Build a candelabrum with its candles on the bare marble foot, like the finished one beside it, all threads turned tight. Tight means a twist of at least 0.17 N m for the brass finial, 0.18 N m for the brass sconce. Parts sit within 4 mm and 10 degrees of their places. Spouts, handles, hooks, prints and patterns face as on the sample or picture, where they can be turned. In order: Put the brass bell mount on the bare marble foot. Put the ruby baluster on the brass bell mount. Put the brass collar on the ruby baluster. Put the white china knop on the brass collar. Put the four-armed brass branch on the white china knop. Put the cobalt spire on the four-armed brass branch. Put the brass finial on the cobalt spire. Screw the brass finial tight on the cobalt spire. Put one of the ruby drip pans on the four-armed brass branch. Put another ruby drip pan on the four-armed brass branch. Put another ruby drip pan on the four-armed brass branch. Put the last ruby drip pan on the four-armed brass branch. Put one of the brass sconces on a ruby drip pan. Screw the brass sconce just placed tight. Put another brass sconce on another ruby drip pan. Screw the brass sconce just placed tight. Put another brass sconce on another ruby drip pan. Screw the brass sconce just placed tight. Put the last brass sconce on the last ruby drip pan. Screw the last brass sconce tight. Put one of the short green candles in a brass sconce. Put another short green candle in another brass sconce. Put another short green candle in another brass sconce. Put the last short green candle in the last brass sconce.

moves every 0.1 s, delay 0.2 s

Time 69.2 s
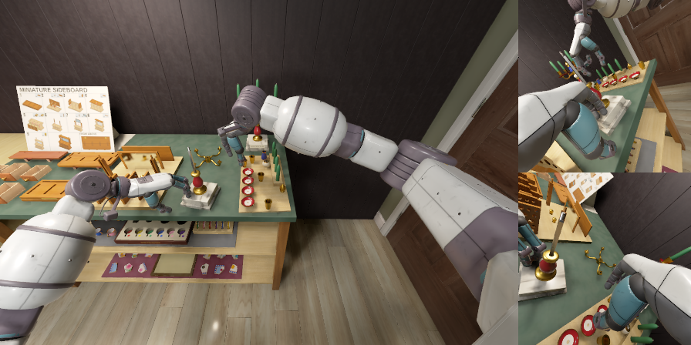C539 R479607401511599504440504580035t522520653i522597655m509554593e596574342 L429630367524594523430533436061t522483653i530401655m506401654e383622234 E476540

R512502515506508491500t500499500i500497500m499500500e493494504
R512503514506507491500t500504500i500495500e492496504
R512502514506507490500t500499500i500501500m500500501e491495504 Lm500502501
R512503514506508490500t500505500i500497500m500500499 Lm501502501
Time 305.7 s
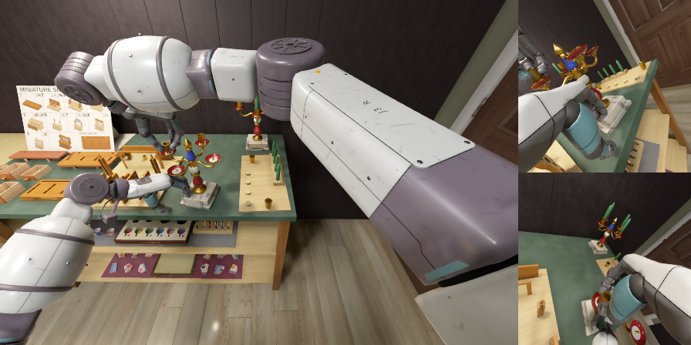C539 R424584386500600500576500565013t521541652i533575654m508575653e514524346 L429629367526593526431536437061t522483653i530401655m506401654e383623233 E476540

Rt502509497i499495498m500496498e499495499
R500502503t499500500i499500500m499500500
R500502502499491500500t500499500i500501500m500501500e508484501
R500502502499480500500m500501500
R500501502500466500500t500500499i500501500m500501500e534485508
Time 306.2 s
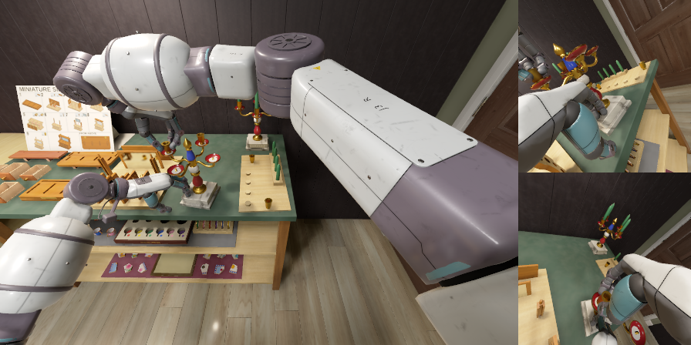C539 R424584386500600500576500565015t521540652i534575654m508575653e514523346 L429629367526593526431536437061t522483653i530401655m506401654e383623233 E476540

R500502502500456501500m500501500e546489511
R500501502499450501500e555497513 Lm500509501
R501502501499448501500
R501501502499447501500
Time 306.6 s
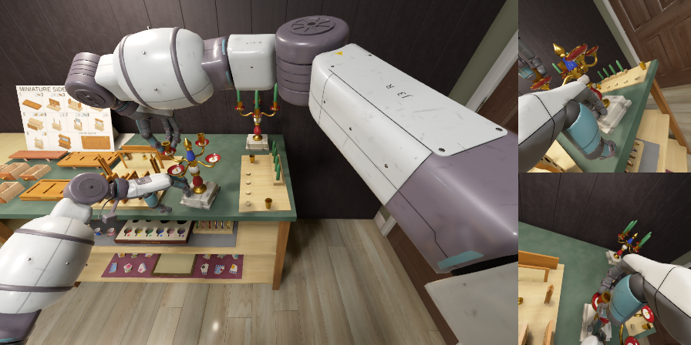C539 R424584386501600500543500590018t521538652i534577654m508577653e526517348 L429629367526593526431537437061t522483653i530401655m506401654e383623233 E476540

R501503502499448501500m500500499e554511509
R500502503499450502500t500500501
R500501503499452502500e540514504
R500501503499455502500t501497501m501502501
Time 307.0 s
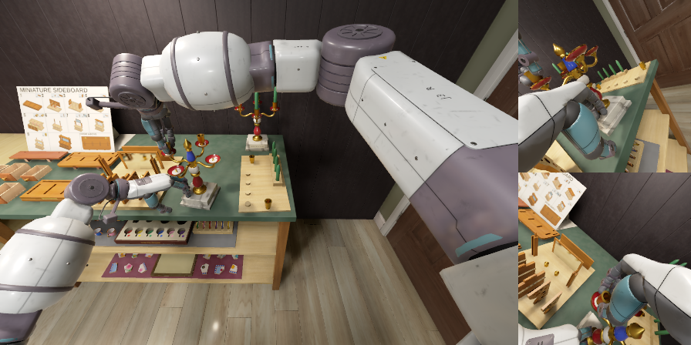C539 R424585386502600500472501596018t521539651i534578654m508577653e546520352 L428630367526593526431537437061t522483653i530401655m506401655e383623233 E476540

R500501503499459502500t501501500i500497499m501500501 L501516500
R499502503499461502500t501498501i500502500m501502502e514518502
R499502504499462501500
R499502503499463501500i500503501
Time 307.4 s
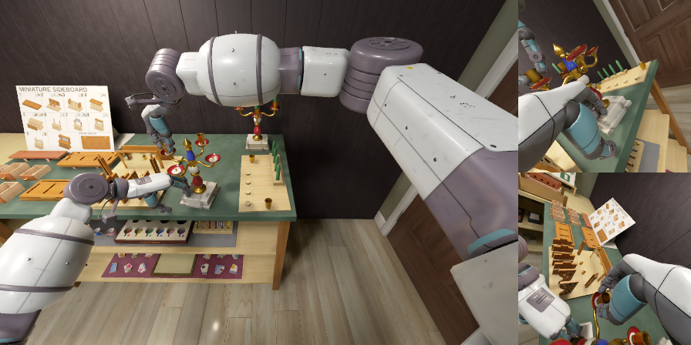C539 R425584386501600500421501561020t521537652i534578654m509579653e559525354 L429629367526593526431537437061t522483653i530401655m506401655e383623233 E476540

R499503503499463501500i500501500e490535503
R498502503499460501500e479550502
R499502503498458500500t500501500i500499500m500499500e465559499
R499504503498460500500t500504500i500496500m500496500e459547497
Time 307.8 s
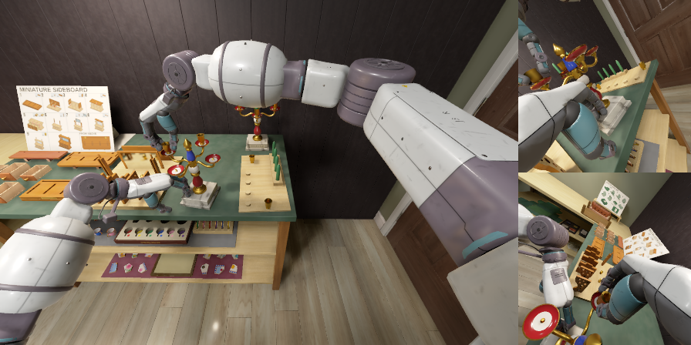C539 R425584386500600501401500513023t521536653i534580655m509579655e559535354 L429629367525593526431536437061t522483653i530401655m506401655e383623233 E476540

R499504503499466499500t500505500i500495500m500494500
R499503502499477499500t500505500i500495500
R499501501499489499500t500506498i499497499m500497498
R500502502499504499500t501517494i498492497m499493496 Lm501508500
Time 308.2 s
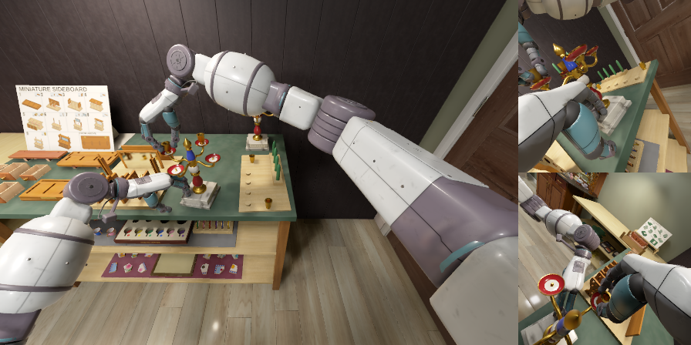C539 R425584387499600500408499460017t522539653i534577655m509576655e546552353 L429629367526593526431536437061t522483653i530401655m506401655e383623233 E476540

R500502502500518499500t502525491i498488496m499490495
R500501501500529499500t502522492i499489496 L501516500
R500501501500537500500t503523492i498488496e535494502
R500501501500542500500t503522492
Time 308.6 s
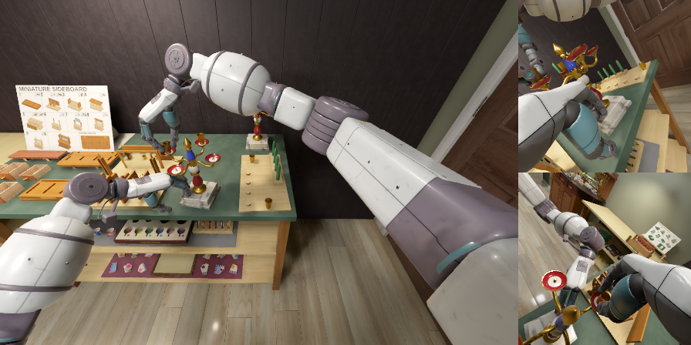C539 R425584387500600500408500461014t521541653i533576654m509575654e545552353 L429629367526593526431536437061t522483653i530401655m506401654e383623233 E476540

R500501501500543501500i498489496 Lm500508501
R499501501500542501500e516492501
R498501501500542500500
R498501501500542500500
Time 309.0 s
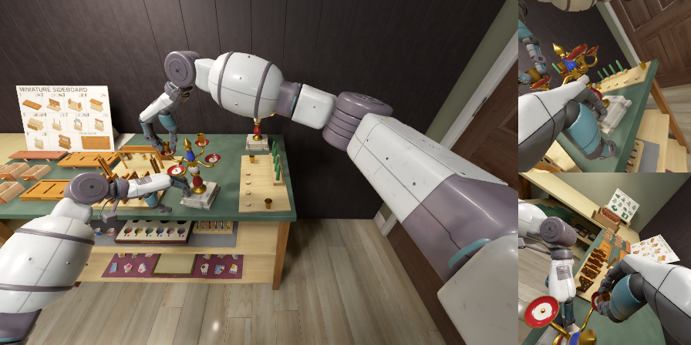C539 R425585386501600499401501515013t521542652i534576654m509575654e557549354 L429629367526593526431536437061t522483653i530401655m506401654e383623233 E476540

R498501501500542500500
R498501501500545499500
R498501502500548499500e470488500
R498501502501551499500
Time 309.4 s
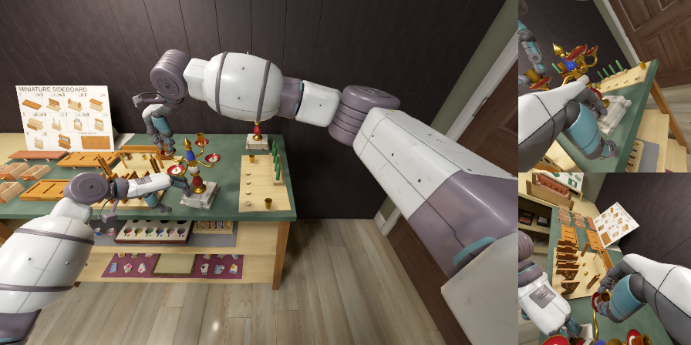C539 R425584386500600499426501567013t521542653i534576654m509575654e558546354 L429629367526593526431536437061t522483653i530401655m506401654e383623233 E476540

R498501502501552498500e453490496
R498501503500553498500
R497502502500552498500e444484491
R497502502500552498500e444463488
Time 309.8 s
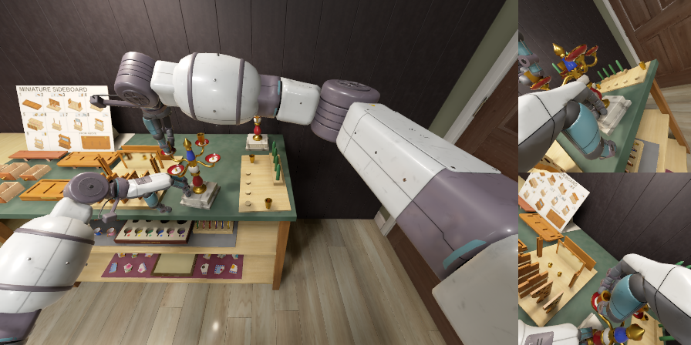C539 R424584386499600499485501599013t521542653i534576654m509575654e544543354 L429629367525593526431536437061t522483653i530401655m506401654e383623233 E476540

R498502502500550497500e446450484 L501517500
R498501503499543498500e454458483
R499501503499532498500e465472485
R500501503500518499500
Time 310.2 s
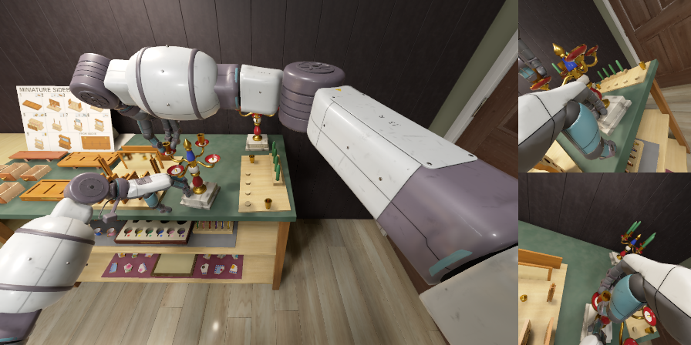C539 R424585386499600500554501584013t521542653i534575654m509574654e524531350 L429629367525593526431536437061t522483653i530401655m506401654e383623233 E476540

hold
hold
R499501502499500499500
hold
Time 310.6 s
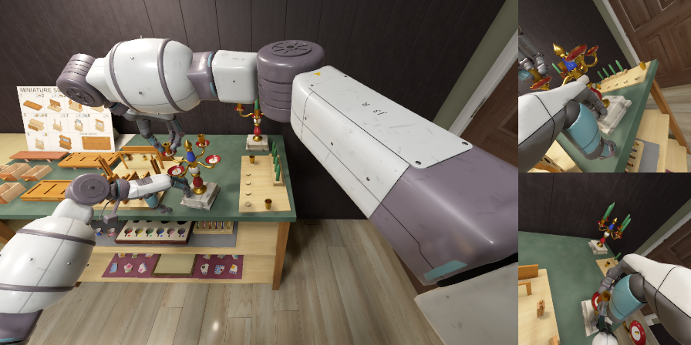C539 R424585387500600500576500565013t521542652i534575654m509575654e515525346 L429630367526593526431536437061t522483653i530401655m506401654e383623233 E476540

hold
Rt503520493
R500501502t502510497i499495498m500496498e501493499
R500501502500498500500t499500500i500501500m500500501e504488499 Lm501508501
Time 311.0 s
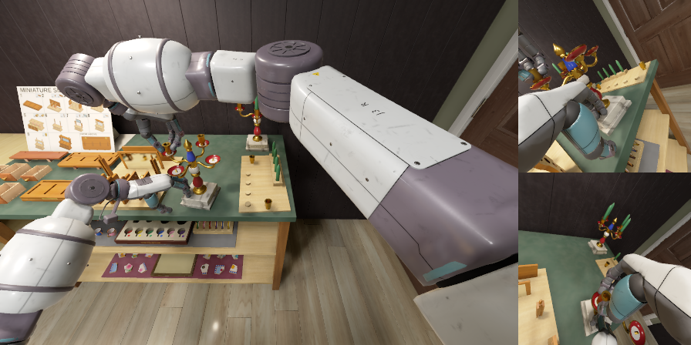C539 R424585387501600500576500565013t521542652i534575654m509575654e514525346 L429630367526593526431537437061t522483653i530401655m506401654e383623233 E476540

R500501502500489500500t500499500m500501500e511482501
R500502502500478500500
R500501502499464501500i500501500m500501500
R500502502499454501500t500499500i500501500m500502500e550492512 L502516500
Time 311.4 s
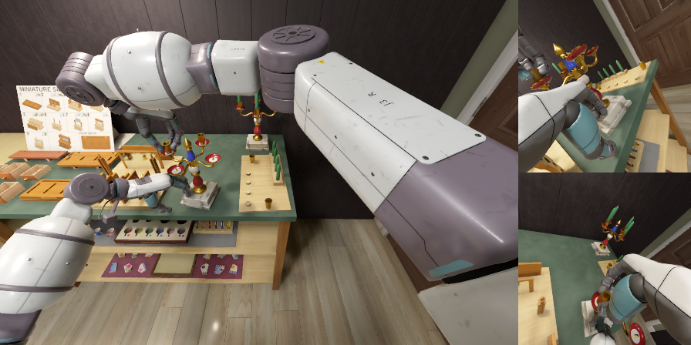C539 R424584386501600500569500572017t521539653i534577654m509576654e516520346 L429629367526593526431537437062t522483653i530401655m506401654e383623233 E476540

R501501502500449501500i500502500 Lm500509501
R500501501500448501500m500502500 L501516500
R500503501499448501500i500500499 L501516500
R500502503499448501500t500499500i500499500
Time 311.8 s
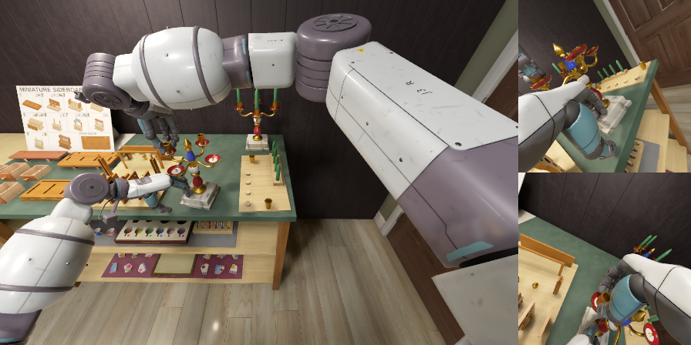C539 R424584386501600500514500599019t521538653i534579654m509578654e532517350 L429629367526593526431536437061t522483653i530401655m506401654e383623233 E476540

R501502503499450502500e547513506
R500501503499453502500
R500501502499456502500
R499501503499459502500
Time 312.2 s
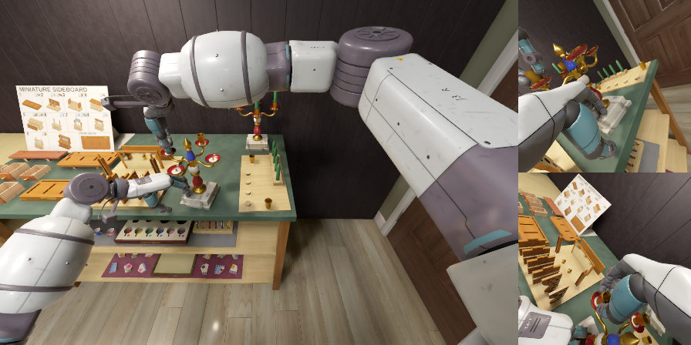C539 R425584386502600500446501584020t521538653i534578654m509579654e552520353 L429629367526593526431536437061t522483653i530401655m506401654e383622233 E476540

R500503504499461501500e512519502
R500503504499463501500e505521502
R499502503499463501500e498523502
R498504503498462501500e487538503
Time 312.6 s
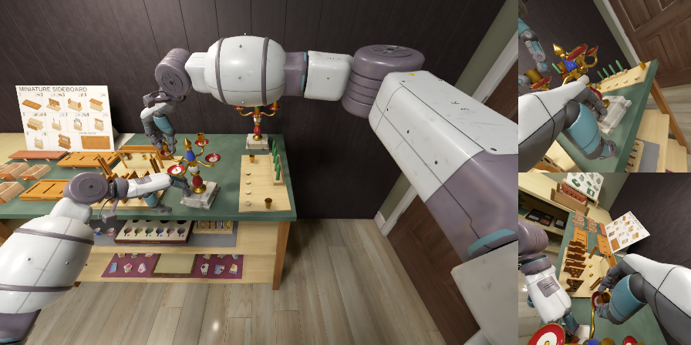C539 R425584386501600501409501542021t521537653i534579654m509579654e560528354 L429629367526593526431536437061t522483653i530401655m506401655e383623233 E476540

R498502503498460500500e476553501 Lm501508500
R499503503499459500500i499499500m500499500e463559499
R499504503499462500500t500504500i499496500m500496500
R499504502499467500500i499499500m500495500
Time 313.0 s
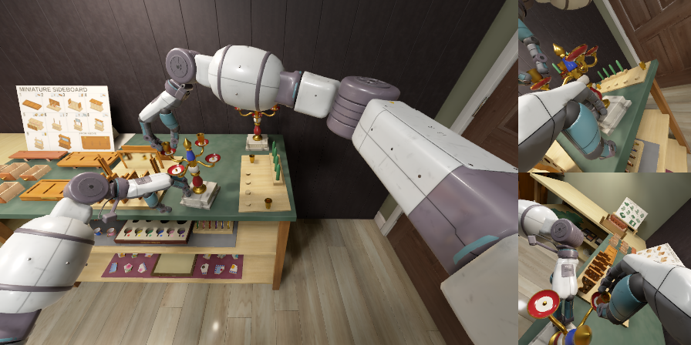C539 R425584386500600501401500489021t521537653i534578654m509579654e556541355 L429629367525593526431536437061t522483653i530401655m506401654e383623233 E476540

R499502502499479499500t500504500i500501500m501500500
R500503502499491499500t500501499i500498499m500499499 Lm500508501
Rt501512496i499492498m500494497
Rt502519494i498487497m499489496
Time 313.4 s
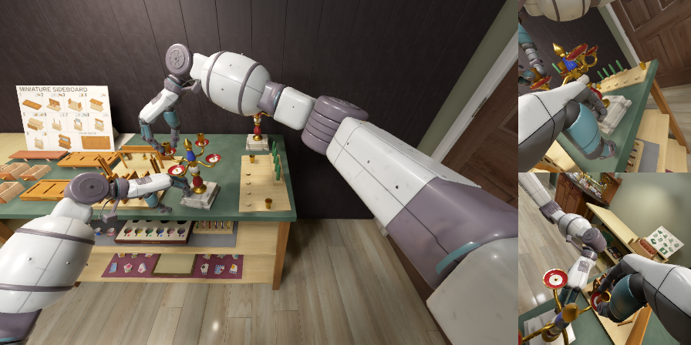C539 R425584387499600500412499452017t521540653i534579655m509576655e544552353 L429629367526593526431536437061t522483653i530401655m506401654e383623233 E476540

Rt503523492i498485496m499487495
R499502501t503528489i497483494m499485493
R499502501500500499500
R499502501500502499500t503527490i497485495m500486494
R499502501500508499500t503525491i498486495m500487495
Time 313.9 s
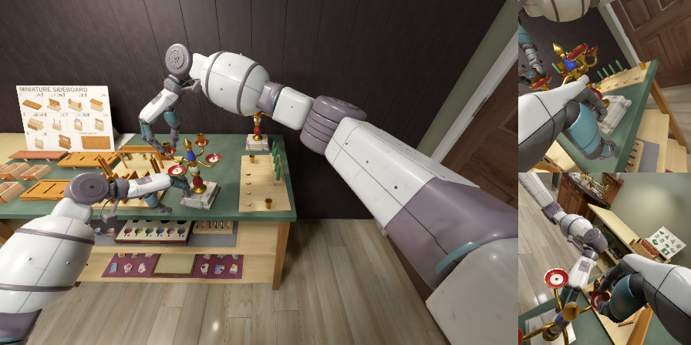C539 R425584387499600500412499452012t521542652i534576655m508575654e543552353 L429629367526593526431536437061t522483653i530401655m506401654e383623233 E476540

R500502502500515500500t503524491m500488495
R500502502500522500500t503523492i498488496m499489495 Lm500509501
R500502502499526500500t503521493i497489497
R500502501499528500500t503520494i497490497m499490496
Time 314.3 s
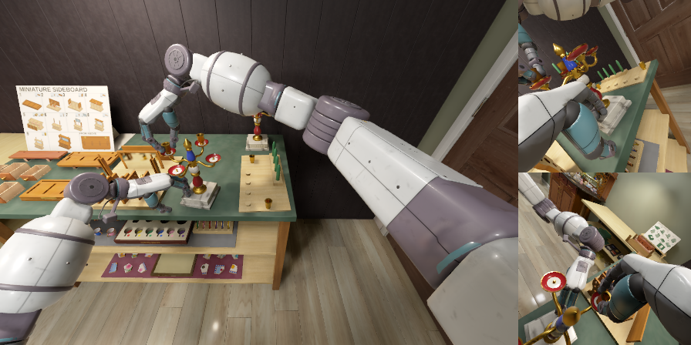C539 R425584386500600500408500461012t521542652i534575654m509575654e545552354 L429629367526593526431536437061t522483653i530401655m506401654e383623233 E476540

R499502501500529500500t503519494
R499502502500529500500t503518494m500491496e520490501
R499502502500528500500t503517494i499491496
R499502502500528500500t504517495i499491497m500492497
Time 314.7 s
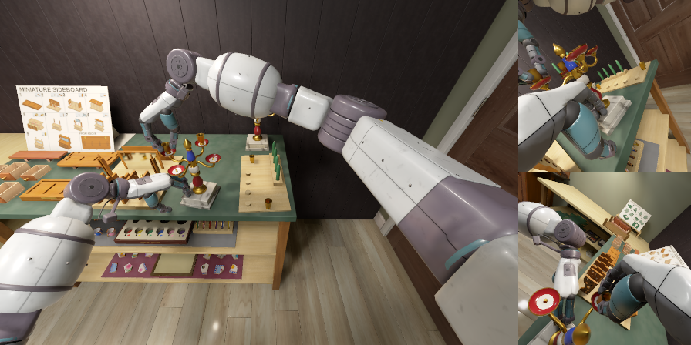C539 R425584386500600499400500492013t520542653i534576655m508575654e554551354 L429629367526593526431536437061t522483653i530401655m506401654e383623233 E476540

R499502501500526500500t504516495
R499501502500519500500t506519494m499490496
R499502502500491500500
hold
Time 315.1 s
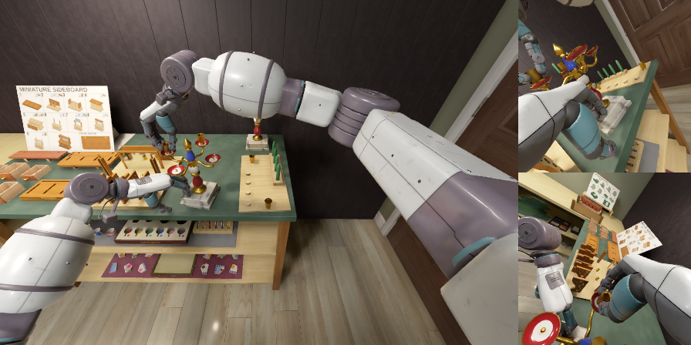C539 R425584386500600499406501535013t518542652i534575654m509576655e559547354 L429629367526593526431536437061t522483653i530401655m506401654e383623233 E476540

hold
R499502502
hold
Rt503510497i499495498m500495498 Lm501508501
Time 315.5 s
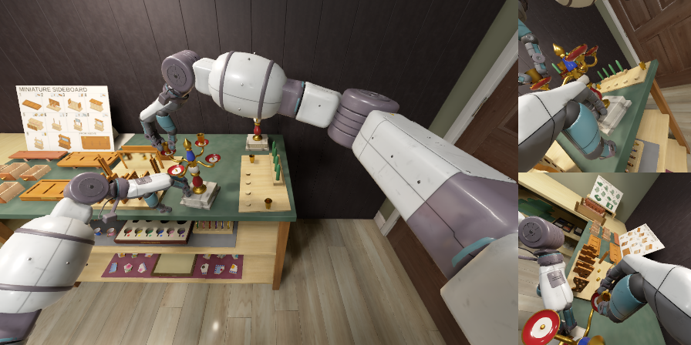C539 R425584386500600500404500527013t520542653i534575654m508575654e559548354 L429629367526593526431536437061t522483653i530401655m506402654e383623233 E476540

Rt501500500i500501500m500499500
R498503502500495500500t500499500m500501500
R499503502500487500500
R499503502500480500500t503513497i498494499m500494498
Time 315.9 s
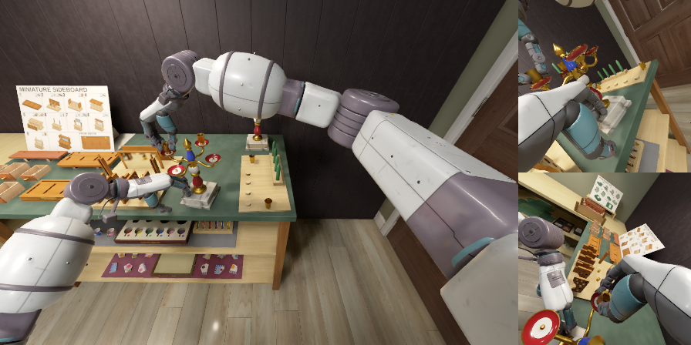C539 R425584386500600500404501527015t520540653i535576654m508575655e559548354 L429629367526593526431536437061t522483653i530401655m506401654e383623233 E476540

R499503503500478500500t504526491i497488496m500488495
R498502502499482500500t505535485i497482493m499483492
R498502502499490500500t503534486i497482493m499485493e494500500
R499502502
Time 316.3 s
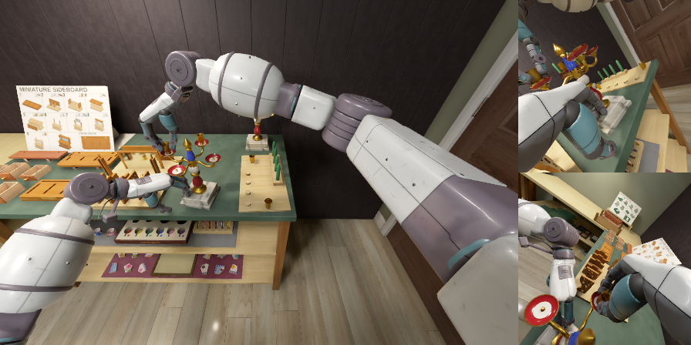C539 R424584386500600500400500501013t522541653i534576655m508573654e556550354 L429629367525593526431536437061t522483653i530401655m506401655e383623233 E476540

hold
Rt501533486
R499502503500501500500
R499502503500506500500 Lm500508500
R499502503500512500500
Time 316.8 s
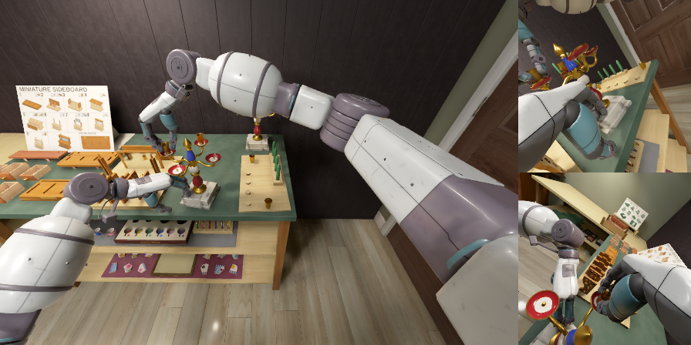C539 R425584386500600500400500495011t523542653i534576654m508573654e555550354 L429629367526593526431536437061t522483653i530401655m506401655e383623233 E476540

R499502503500515500500
R498502503500516500500
R498502502500516500500
R498502502500516500500
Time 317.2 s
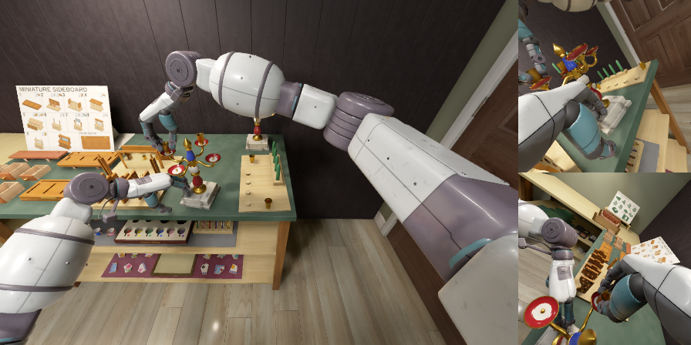C539 R425584386500600500400500509011t521542652i534575654m508573654e557549354 L429629367526593526431536437061t522483653i530401655m506401654e383623233 E476540

R498502502500516500500e505492500
R498502502499516500500t505532487i497485494
R498502502499516499500 Lm500508501
R498502502500516499500
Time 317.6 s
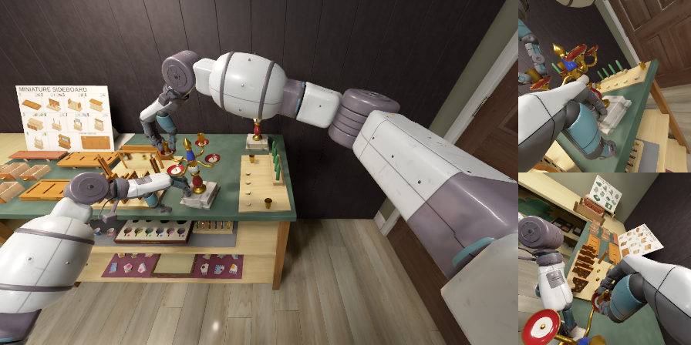C539 R424584386500600500404500528011t518542652i534574654m508574654e559547354 L429629367525593526431536437061t522483653i530401655m506401654e383623233 E476540

R498502502500516500500
R499502502500516500500t510531488i497487496 Lm501507501
R499502502500516500500e498492500
R498502502500515499500
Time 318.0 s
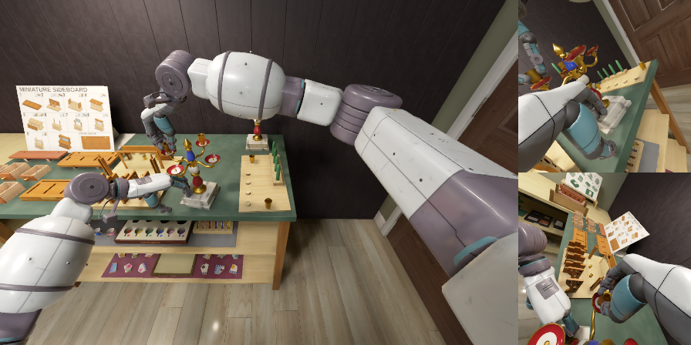C539 R424585386500600500414500550011t514543652i534572653m508575654e559545355 L429629367526593526431536437061t522483653i530401655m505401654e383623233 E476540

R499502501500510499500
Rt513529489i497488495m500484493
R499502502
Rt514528490i497489495 L501517500m500508502
